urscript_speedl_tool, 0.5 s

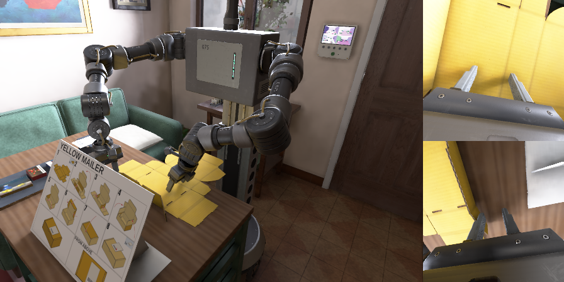R -360 576 782, 8 99 -6, -59 0 -81, 37. L -117 611 806, -35 90 26, 59 0 80, 70. Base. Camera 629, 2 46 89, 100 -4 0

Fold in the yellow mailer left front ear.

speedl(in_tool([0.008, -0.083, 0.005, -0.01, 0.04, 0.00]), a=5) # right
rq_move(111) # right
speedl(in_tool([0.000, 0.000, 0.000, 0.00, 0.00, 0.00]), a=5) # left
rq_move(93) # left
set_base([0.000, 0.000, 0.000])
